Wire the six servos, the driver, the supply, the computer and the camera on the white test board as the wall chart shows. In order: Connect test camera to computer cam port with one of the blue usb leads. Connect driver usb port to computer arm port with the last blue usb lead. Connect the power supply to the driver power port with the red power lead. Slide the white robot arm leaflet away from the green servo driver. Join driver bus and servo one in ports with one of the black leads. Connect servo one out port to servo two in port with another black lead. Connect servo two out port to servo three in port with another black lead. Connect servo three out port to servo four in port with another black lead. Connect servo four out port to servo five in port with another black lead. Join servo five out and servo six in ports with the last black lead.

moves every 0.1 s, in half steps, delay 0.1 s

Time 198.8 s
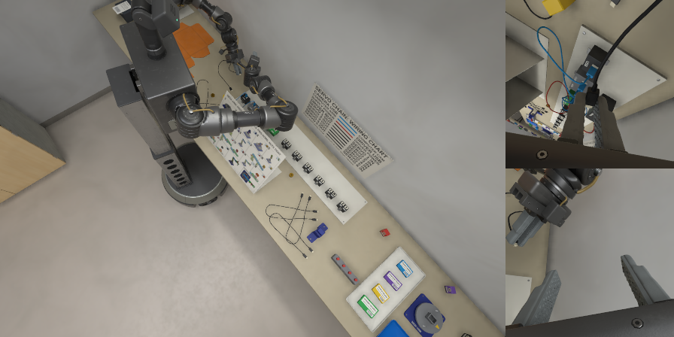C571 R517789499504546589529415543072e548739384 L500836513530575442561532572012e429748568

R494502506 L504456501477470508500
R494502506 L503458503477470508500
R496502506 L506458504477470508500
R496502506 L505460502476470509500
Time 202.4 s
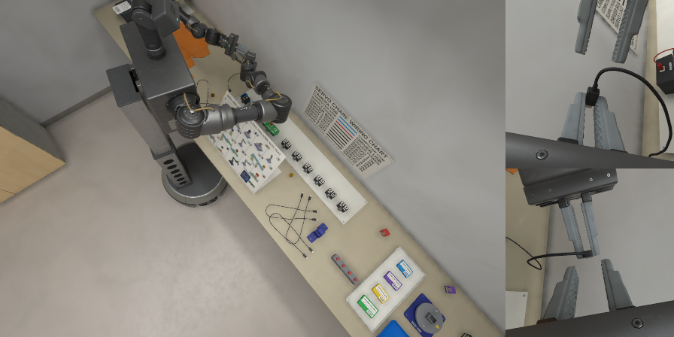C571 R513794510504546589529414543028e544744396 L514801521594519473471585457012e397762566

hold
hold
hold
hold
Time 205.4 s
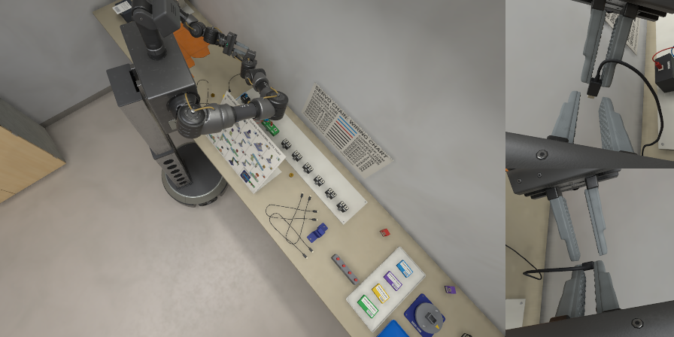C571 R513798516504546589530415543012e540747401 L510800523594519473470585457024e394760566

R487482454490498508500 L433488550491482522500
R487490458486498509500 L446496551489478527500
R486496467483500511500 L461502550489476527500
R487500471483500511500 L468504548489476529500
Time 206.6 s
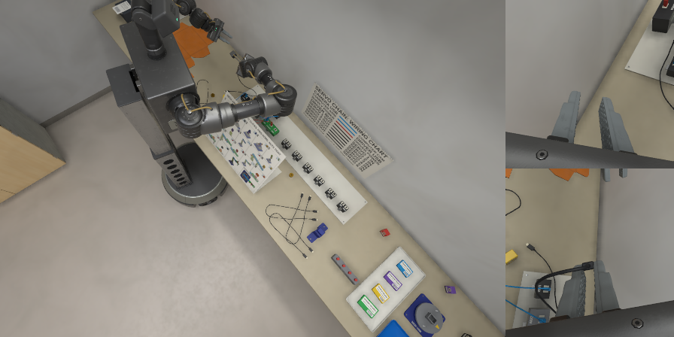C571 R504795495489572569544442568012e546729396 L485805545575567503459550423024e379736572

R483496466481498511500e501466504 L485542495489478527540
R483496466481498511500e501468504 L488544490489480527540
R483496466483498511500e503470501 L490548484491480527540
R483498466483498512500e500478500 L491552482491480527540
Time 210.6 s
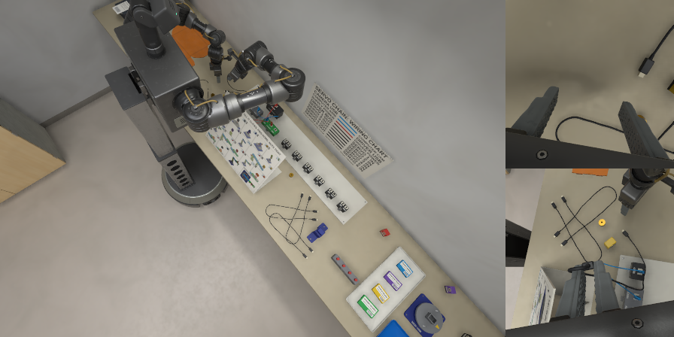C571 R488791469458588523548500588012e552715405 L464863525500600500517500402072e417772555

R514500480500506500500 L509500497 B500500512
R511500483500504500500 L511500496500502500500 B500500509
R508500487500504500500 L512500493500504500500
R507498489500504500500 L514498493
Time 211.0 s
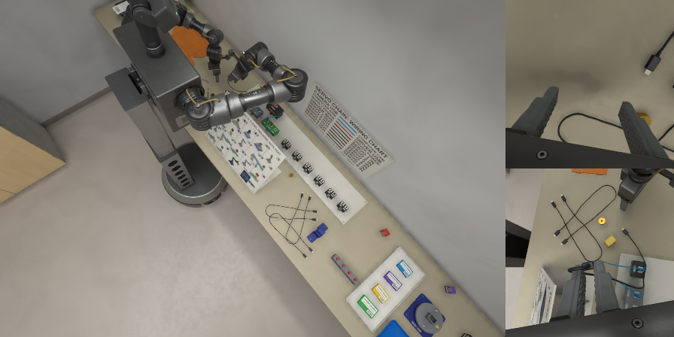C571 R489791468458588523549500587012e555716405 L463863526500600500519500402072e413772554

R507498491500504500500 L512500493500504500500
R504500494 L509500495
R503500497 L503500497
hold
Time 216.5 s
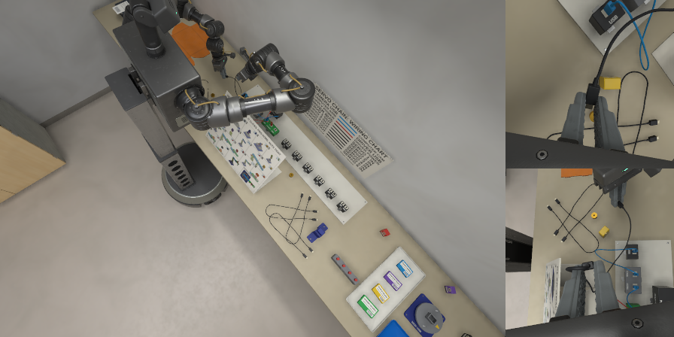C571 R501779461459587529562503578012e559709387 L478837508523595480472487405012e415762560

R531474480499510503500 L531428485489526470500
R531476480499512503500 L532434484491524469500
R534478481499512503500 L535438485492522467500e474484511
R533482480497512503500 L536444483494522466500
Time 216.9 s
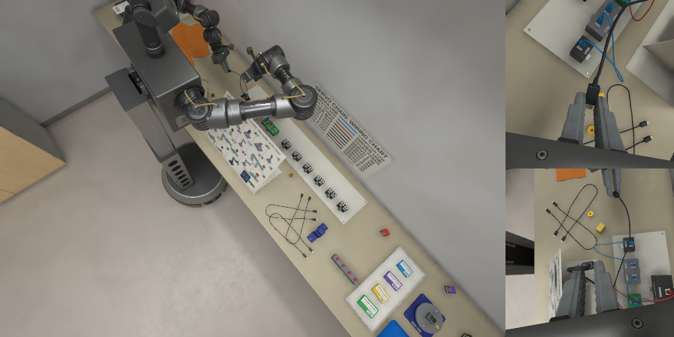C571 R507774457460586532568505573012e560706378 L484822505537587468452488413012e409758563

R534484477497512503500 L538448482496522465500
R534486475497514503500e499488456 L539454479497520467500
R535488474499514503500 L540456481498520465500
R535494474499514503500 L540460481500518464500
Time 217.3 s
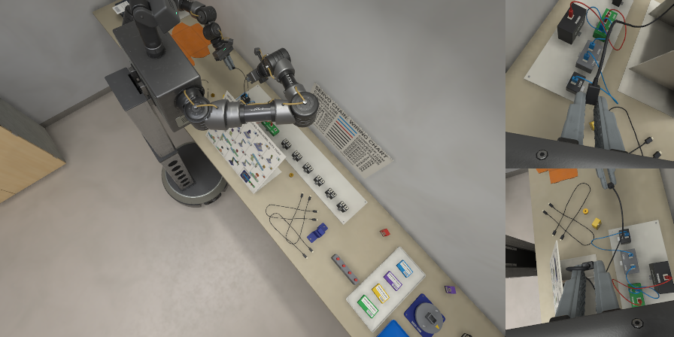C571 R514770453461586534575508566012e560704370 L491811501551576459438499421012e405757564

R535498474497514503500 L542466481502518463500
R535502473496514501500 L544468480502516463500
R535504473496514501500 L542472481502516463500
R535508473496514501500 L541474479503514463500
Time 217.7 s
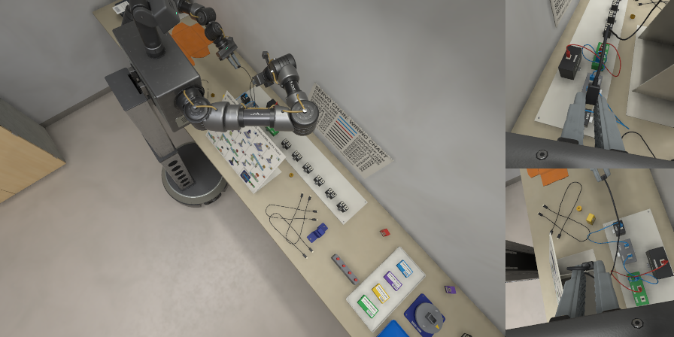C571 R522769447463586536581510558012e559704361 L500804497562562452430516430012e403761563

R532510471497512503500 L543478478505512462500
R530514472497512503500 L543480478505512462500
R532516471497512503500 L546482479507512461500
R532518471498514501500 L546484479507510461500
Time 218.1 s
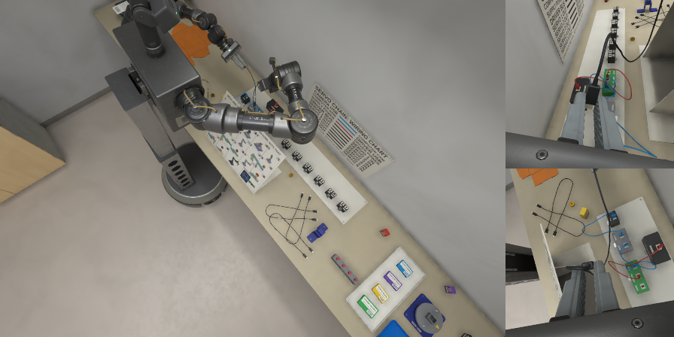C571 R528771442465586537585513551012e558707354 L508799493571546447431537438012e404767560

R528518473498514501500 L543488478508508463500
R527520473496512501500 L543488478510506462500
R528522473496512501500 L546492479509504461500
R528524473496512501500e494506470 L546494479509504461500
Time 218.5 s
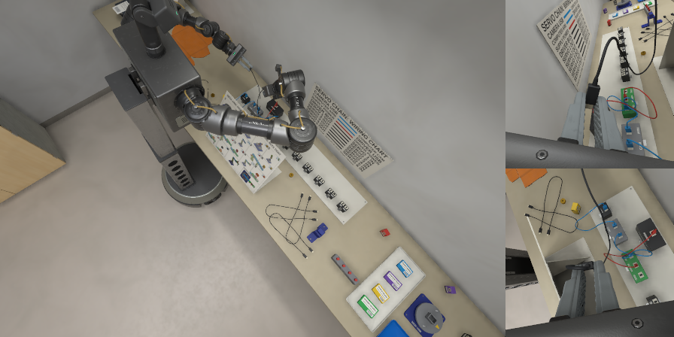C571 R534775436467586539589515542012e557709347 L518797489578530445439558445012e407774555

R526524471496512501500 L545494477510504462500
R524522472496510501500 L545494477512502462500
R524522472496512501500 L543496478512500462500
R522520477498510501500 L538498482510500469500e529520468
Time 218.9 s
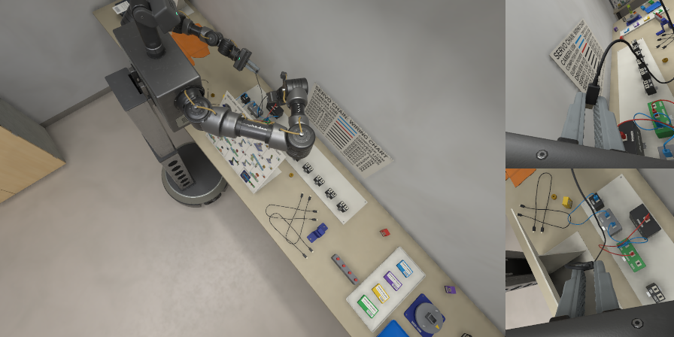C571 R540780431469587539592517534012e556711342 L527795485582512444456576452012e412782548

R517516481498508501500 L529500485508500476500e525512476
R509510490 L517498494505500485500
hold
R498500501500500500500
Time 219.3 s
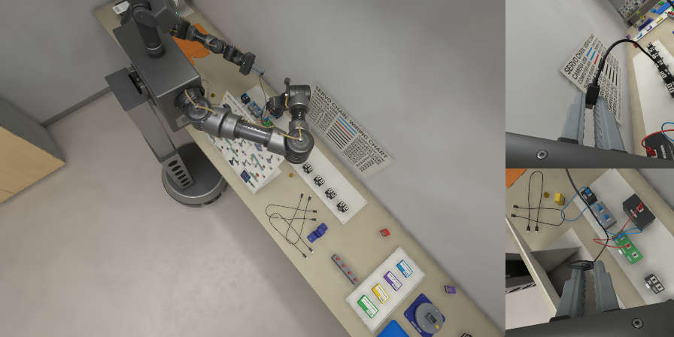C571 R543783427471587540594518529012e555713338 L534795481583500444471585457012e417785542

R498498501
hold
B500500503
B500500513
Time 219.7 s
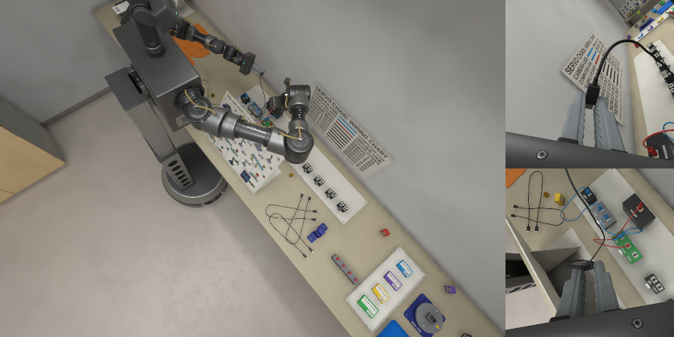C571 R543783427471587540594518529012e555713338 L533795482583500444471585457012e417785542

L500500500 B500500529
R498500505 L497500503 B500500546
B500500560
L496500506 B500500569
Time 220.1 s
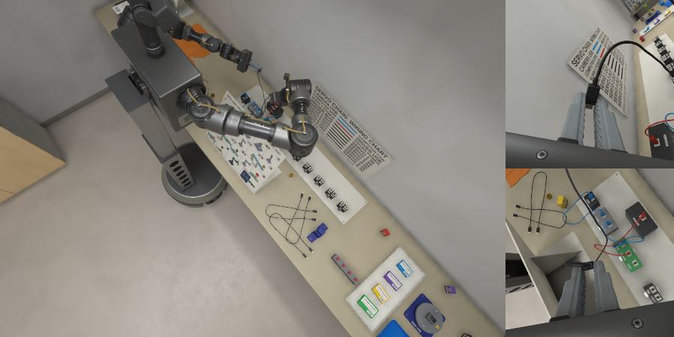C571 R543783436468587538592518536012e560713348 L529795489587500450474585455012e408785542

B500500572
R498498501 B500500571
L499498498 B500500564
B500500553
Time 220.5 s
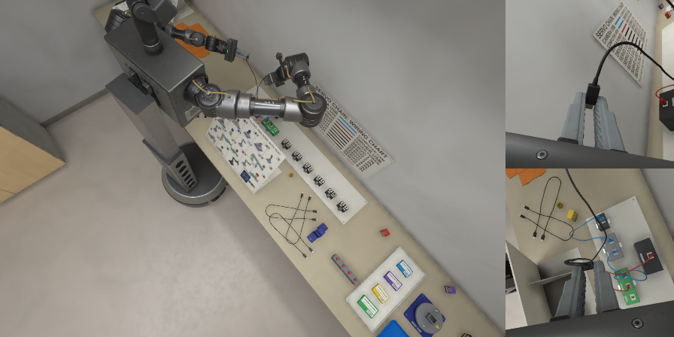C571 R535783462461587530583518553012e570713379 L511795512595500469483585450012e382785538

R501500497 B500500539
B500500522
R502500495 L503500497
R504500494 L505500496
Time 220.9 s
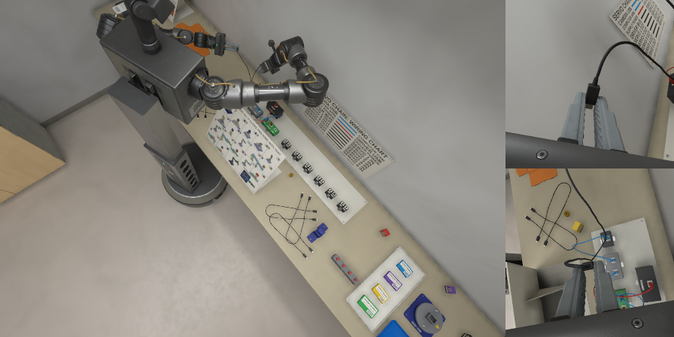C571 R528783476458587525576518563012e573713399 L498795523598500480490585449012e367785534

hold
hold
L498500501
hold
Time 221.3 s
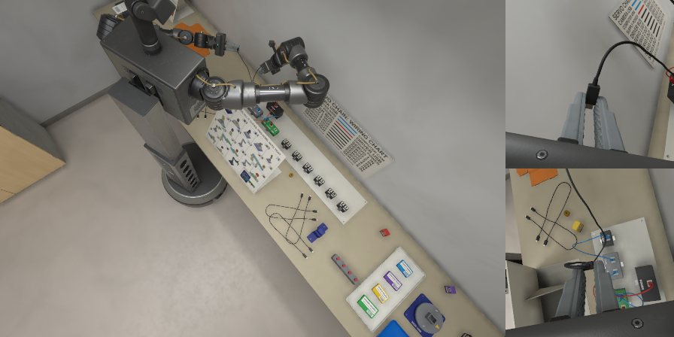C571 R529783475458587526576518563012e573713398 L499795522598500480489585449012e368785533

hold
R499500498
hold
hold
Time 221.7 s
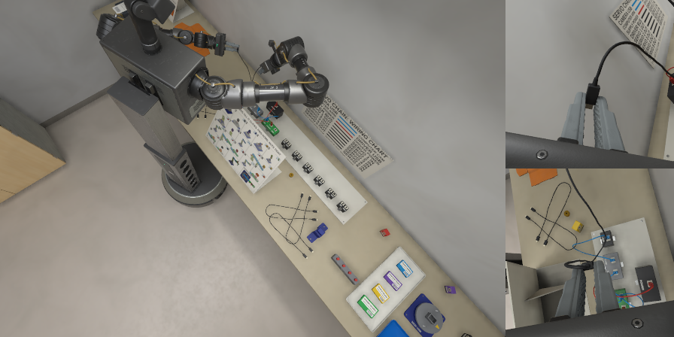C571 R529783475458587526576518563012e573713398 L499795522598500480490585449012e368785533

hold
R504522492499500503500 L507502495
R511546483498500507500 L519502487
R521572469496500512500 L532504478
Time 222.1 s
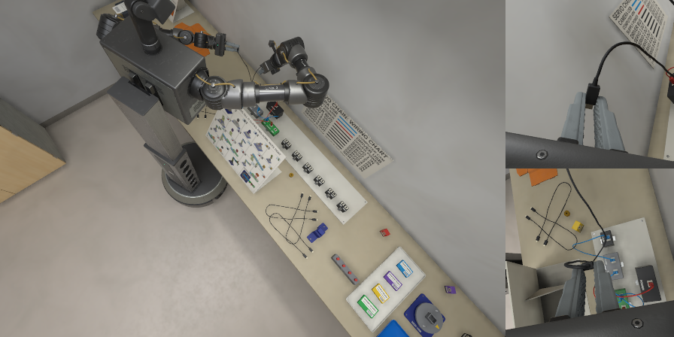C571 R529785475457587525576519563012e573714397 L499795522598500480490585449012e368785533

R528586460496500512500 L540506475
R528596449496500512500 L544508474
R525592446497502510500 L542508474
R521588441496502508500 L539506473
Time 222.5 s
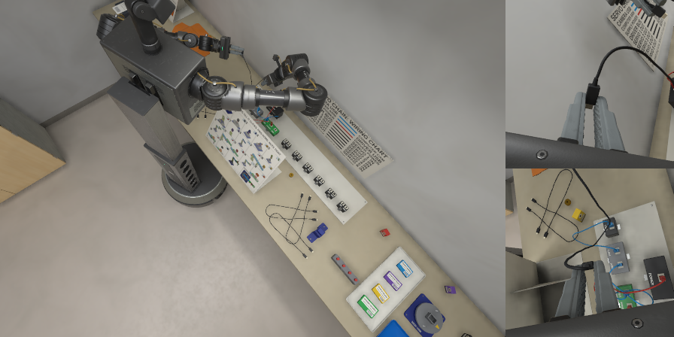C571 R534801467450584523574527562012e574722392 L507796517598500480489585449012e375787531

R522586437496502506500e495528470 L537506474
R522584432497500503500e497526474 L539506473
R523582428497500503500e493524469 L541506472
R521578422496500501500e493524469 L542508474
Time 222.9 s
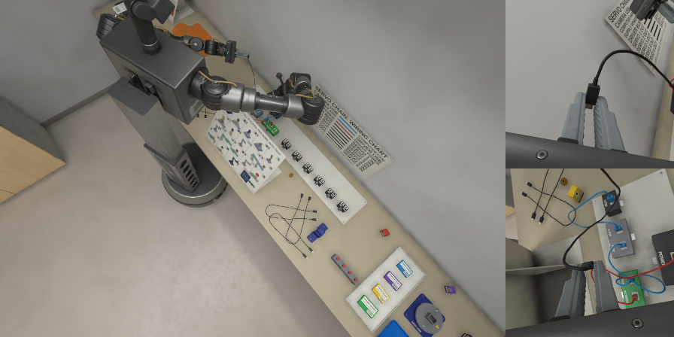C571 R539819455446582521573532561012e573729386 L515798512598500480490585449012e384789527

R519574419496500501500 L542506474
R517570413496500499500 L539508473
R517568413496500499500 L539506473
R523568422496500499500 L539506473
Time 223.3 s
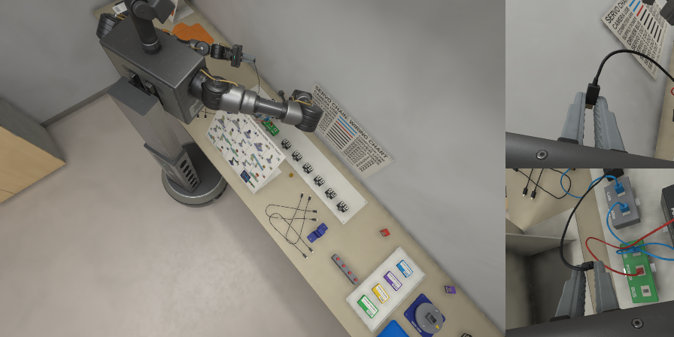C571 R543835439445581519572535560012e571734380 L523799507598500480490585449012e392790523

R531568438496500499500 L540506475
R538558476 L537506478
R542544510 L530506483
R533530526499498498500 L521504488
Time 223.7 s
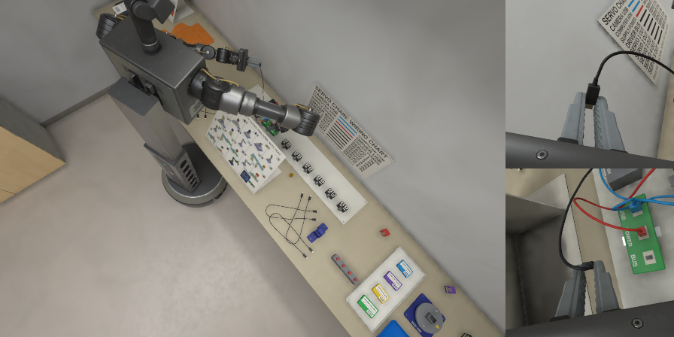C571 R549848426445582517572536559012e570739379 L531800501598500480490585449012e401790519

R522520520 L512502491
R510510509 L505500496
R503502503
hold
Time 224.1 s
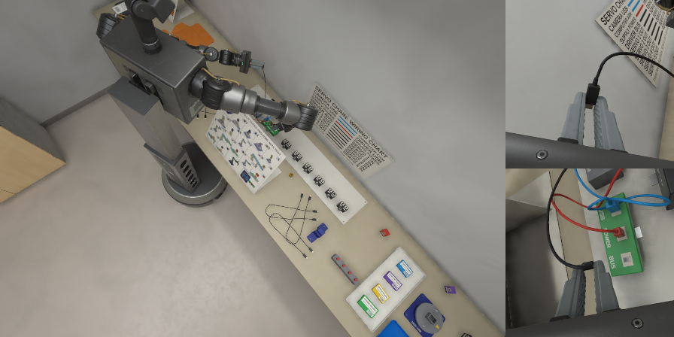C571 R554853430445582516572536560012e570743386 L535801500598500480490585449012e404790517

hold
hold
hold
hold
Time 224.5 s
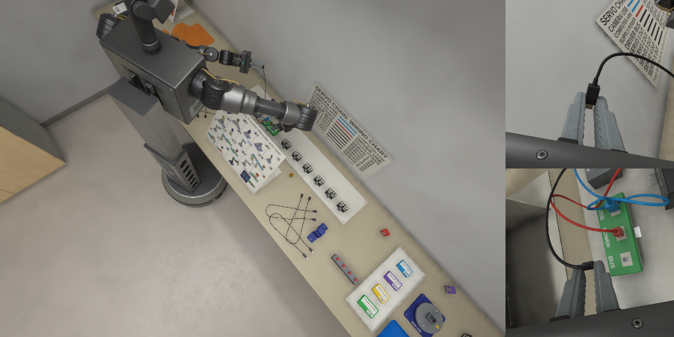C571 R554853430446582516572536560012e570743386 L535801499598500480490585449012e404790517

L498500501
hold
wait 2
R509504507507500491500
R518510515516500479500
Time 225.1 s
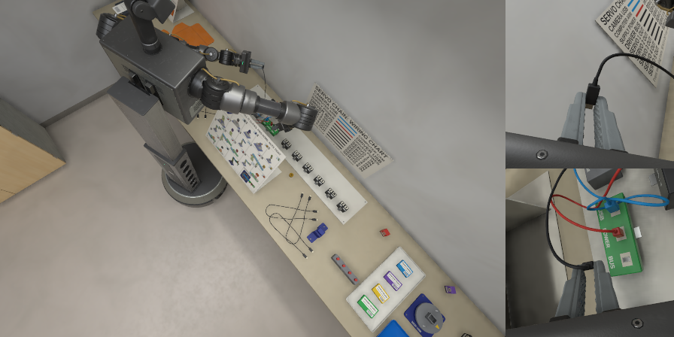C571 R554853430446582516572536560012e570743386 L535801500598500480490585449012e404790517

R521518516522502473500
R519522517523502470500
R517526513522502473500e496502472
R515526512521500475500
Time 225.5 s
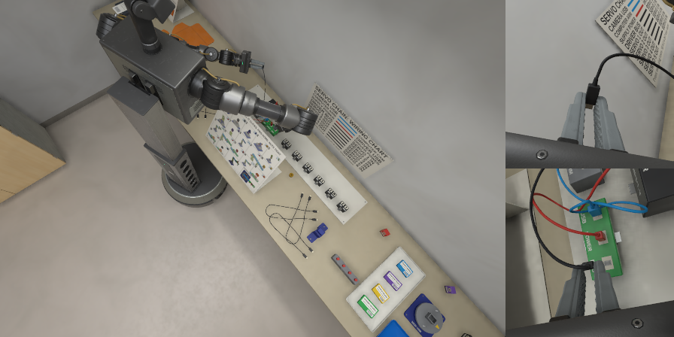C571 R558856433460587527576515563012e569743380 L535801500598500480489585449012e404790517

R509524507513500483500
R503520503
R500516500
R500510500
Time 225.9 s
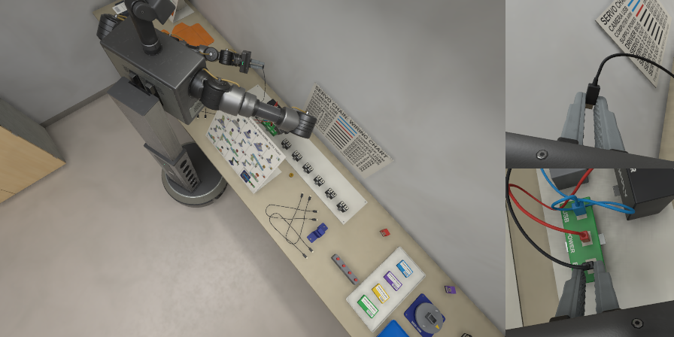C571 R560861435470589536577500564012e569745378 L535801500598500480490585449012e404791517

R500508500
R498508501
R498506501
R498506501
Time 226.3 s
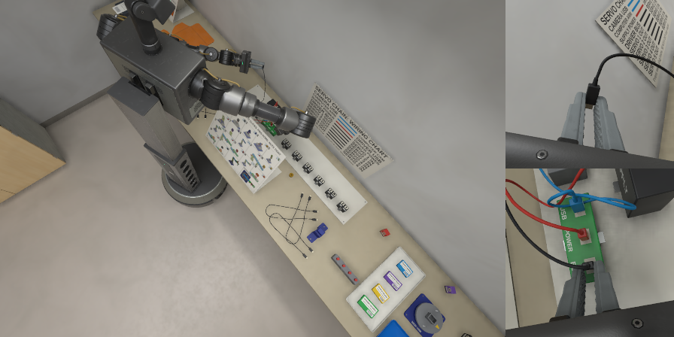C571 R560863435470589536577500563012e568746379 L535801500598500480490585449012e404791517

R500506500
R500508500
hold
hold
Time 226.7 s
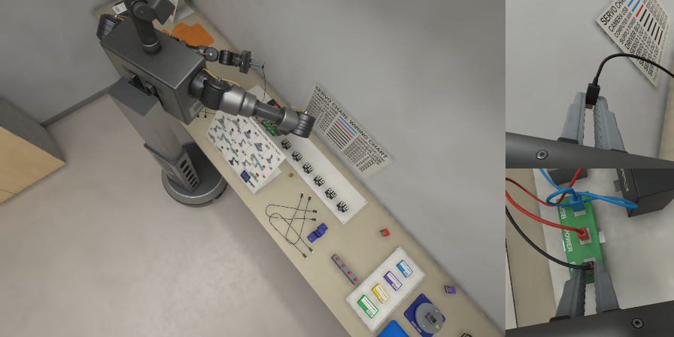C571 R560864435470588536577500564012e568747380 L535801500598500480490585449012e404791517

hold
R500508500
R500510500
R500512500
R500514500
